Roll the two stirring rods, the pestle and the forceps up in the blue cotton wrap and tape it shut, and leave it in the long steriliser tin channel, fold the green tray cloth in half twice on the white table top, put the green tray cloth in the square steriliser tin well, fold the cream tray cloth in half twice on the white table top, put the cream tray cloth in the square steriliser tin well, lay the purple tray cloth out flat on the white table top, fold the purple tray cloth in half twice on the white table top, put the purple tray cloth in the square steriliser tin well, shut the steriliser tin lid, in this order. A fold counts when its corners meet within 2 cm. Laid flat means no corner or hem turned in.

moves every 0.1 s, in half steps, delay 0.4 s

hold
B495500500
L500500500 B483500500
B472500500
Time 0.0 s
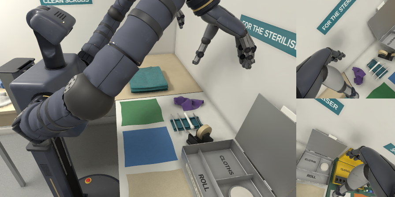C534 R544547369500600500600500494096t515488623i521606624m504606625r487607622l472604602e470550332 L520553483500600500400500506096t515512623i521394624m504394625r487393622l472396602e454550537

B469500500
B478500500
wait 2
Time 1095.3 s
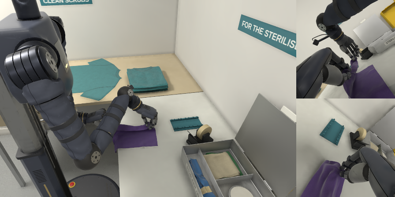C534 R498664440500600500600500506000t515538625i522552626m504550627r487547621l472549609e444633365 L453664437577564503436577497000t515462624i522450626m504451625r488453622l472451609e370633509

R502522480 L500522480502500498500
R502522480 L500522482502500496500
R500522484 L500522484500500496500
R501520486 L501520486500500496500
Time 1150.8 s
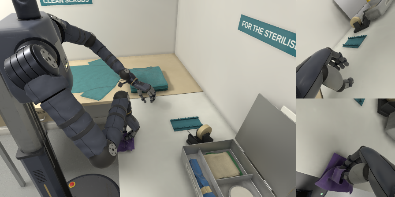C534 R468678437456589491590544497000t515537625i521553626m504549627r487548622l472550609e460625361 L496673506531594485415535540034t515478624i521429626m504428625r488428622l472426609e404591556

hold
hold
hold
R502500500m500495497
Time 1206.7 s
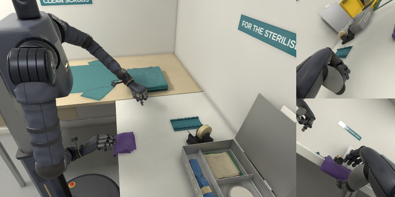C534 R449687428588544520543410510050t515514625i521579626m504579625r487580622l472582610e415636359 L487671496529593477427537557000t521456580i517452625m506456574r490460566l478461560e399593556

R502508500502500496500
R506514501501500494500
R508516503501500492500
R510516501501500492500
R512512503501500494500
R516508502502500496500
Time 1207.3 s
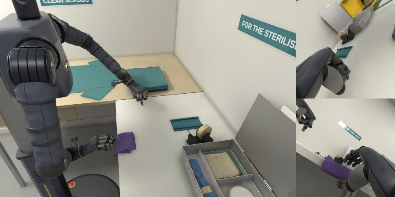C534 R449687428588543520542410510050t515514625i521579626m504579625r487580622l472582610e415636360 L487671496529593477427537557000t521456580i517452625m506456574r490460566l478461560e399593556

R519504504
R521500504500500498500
R521498504502500496500
R516498502
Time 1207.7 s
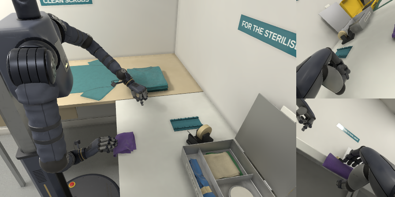C534 R451690429590537521536407509050t515514625i521579626m504579625r487580622l472582610e415637365 L487671496529593477427537557000t521456580i517452625m506456574r490460566l478461560e399593556

R510494503
R504490502
R500490500
R498490498
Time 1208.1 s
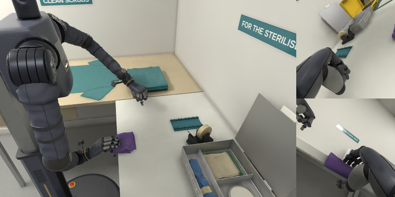C534 R456691430591535521534406508050t515514625i521579626m504579625r487580622l472582610e417637367 L487671496529593477427537557000t521456580i517452625m506456574r490460566l478461560e399593556

R498490498
R498490500
R498490500
R498490498
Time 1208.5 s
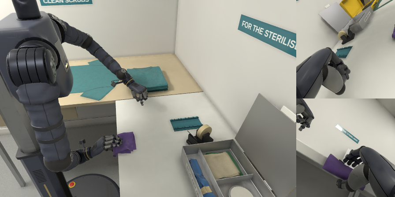C534 R457689430591535521534406508050t515514625i521579626m504579625r487580622l472582610e418637366 L487671496529593477427537557000t521456580i517452625m506456574r490460566l478461560e399593556

R498490498500500502500
R498490500
R498490500498500502500e495498486
R498490500498500502500e490498483
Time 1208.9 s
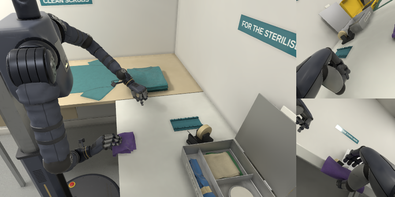C534 R456687430591535521534406508050t515514625i521579626m504579625r487580622l472582610e419637364 L487671496529593477427537557000t521456580i517452625m506456574r490460566l478461560e399593556

R498490498500500502500
R498490498500500502500
R498490500498500504500
R498492500
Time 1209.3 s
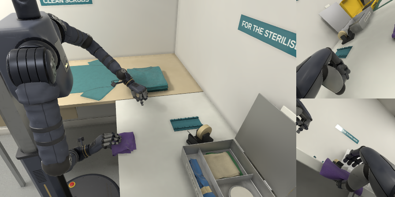C534 R456685430591536521535407508050t515514625i521579626m504579625r487580622l472582610e418637361 L487671496529593477427537557000t521456580i517452625m506456574r490460566l478461560e399593556

hold
R498498500
hold
hold
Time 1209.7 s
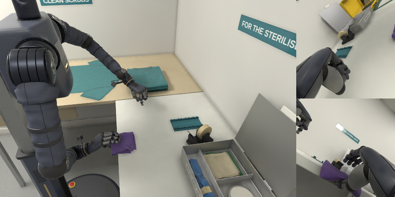C534 R456683430590539521538408509050t515514625i521579626m504579625r487580622l472582610e418636358 L487671496529593477427537557000t521456580i517452625m506456574r490460566l478461560e399593556

hold
Rt500505500i500495500m500495500r500495500l500497500
hold
Rt500505500i500494500m500495500r500495500
Rt500505500i500494500m500495500r500495500l500497500
Rt499505500i500494500m500495500r500495500l500497500
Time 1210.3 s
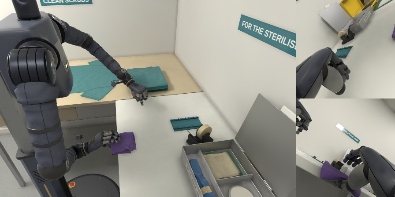C534 R455682430590539521538408509050t515514625i521579626m504579625r487580622l472582610e418636357 L487671496529593477427537557000t521456580i517452625m506456574r490460566l478461560e399593556

Ri500493500m500495500r500495500l500497500
Rt500505500i500493500m500495500r500495500l500496500
Rt500505500i500493500m500495500r500495500
Rt500505500i500493500m500495500r500495500l501496500
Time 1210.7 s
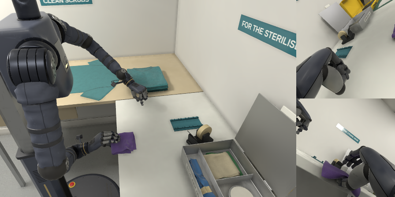C534 R455682430590539521538408509037t516520625i521571626m504572626r487573622l472578610e418636357 L487671496529593477427537557000t521456580i517452625m506456574r490460566l478461560e399593556

Rt500506500i500493500m500494500r500495500l501495500
Rt500506500i500493500m500494500r500495500
Rt500506500i500493500m500494500r500495500l500495500
Rt500507499i500493499m500494499r500495500l500495500
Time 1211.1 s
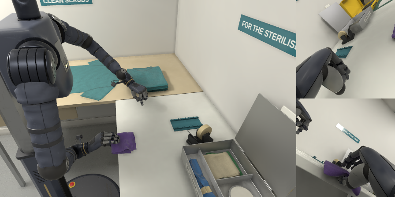C534 R455682430590539521538408509024t515526625i521563626m504566626r487567622l472573610e418636357 L487671496529593477427537557000t521456580i517452625m506456574r490460566l478461560e399593556

Rt500507499i500492499m500494500r500495500l500494499
Rt500507500i500493499m500495500r500495500l500494499
Rt500505500m500495500r500495500l500494500
Rt500506500m500494500r500494500
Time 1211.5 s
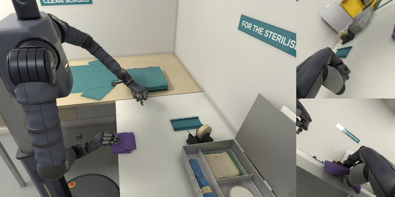C534 R455682430590539521538408509011t515530625i521555626m504559626r487560622l473568610e418636357 L487671496529593477427537557000t521456580i517452625m506456574r490460566l478461560e399593556

Rt500504499i500498500m500494500r500494500l500496500
Rt500507498i500498499m500498499r500493500l500493500
Rt501512497i499494498m500498498l500490500
Rt501516496i499492497m500497498
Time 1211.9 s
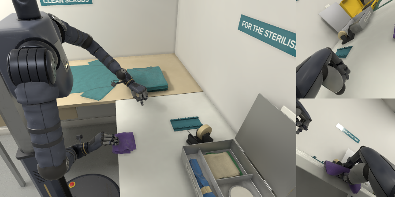C534 R455682430590539521538408509002t515534626i521550625m504553626r487554622l472560609e418636357 L487671496529593477427537557000t521456580i517452625m506456574r490460566l478461560e399593556

Ri499491497
hold
hold
R500500500500500502500
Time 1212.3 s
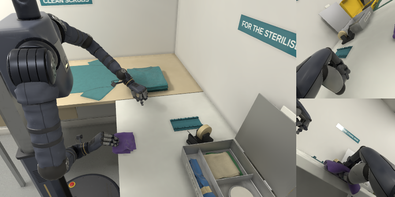C534 R455682430590539521538408509001t515535626i521551626m504551626r487547622l472552610e418636357 L487671496529593477427537557000t521456580i517452625m506456574r490460566l478461560e399593556

R500500500498500504500
R500500498499500506500
R500502498499500506500
R500502500499500506500
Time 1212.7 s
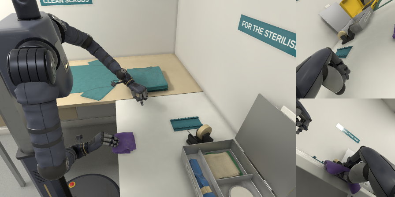C534 R455682430590539521538408509001t515535626i522551626m504552626r487547622l472549609e418636357 L487671496529593477427537557000t521456580i517452625m506456574r490460566l478461560e399593556

R498502500499500508500
R498500500499500508500
R500500500499500506500
R500500498499500506500
